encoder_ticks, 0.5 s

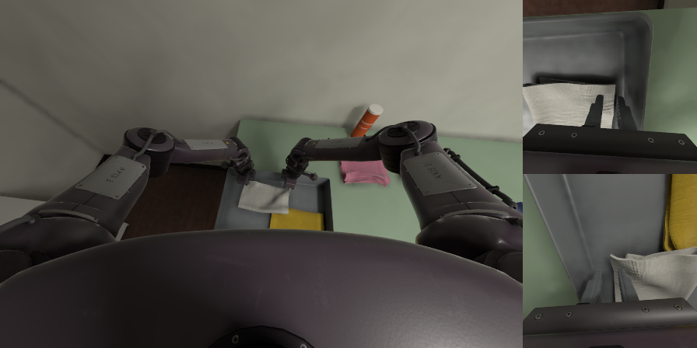R joints 70 19 -123 68 -43 -2 66, 476 -126 62, 2 7 -100, -97 23 0, 26. L joints 66 9 -120 55 -43 -2 36, 505 64 51, 6 -9 -99, 96 -26 9, 20. Torso joints 931. Base. Head 0 62. Camera 122 0 842, 47 0 -89, 0 -100 0
2846,2267,647,2819,1560,2021,2795,26,2801,2147,678,2675,1560,2027,2463,20,931,0,0,2048,2049,2753

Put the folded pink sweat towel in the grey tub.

2880,2301,657,2873,1536,2016,2802,26,2854,2180,676,2754,1532,2033,2491,20,931,0,0,2048,2048,2753
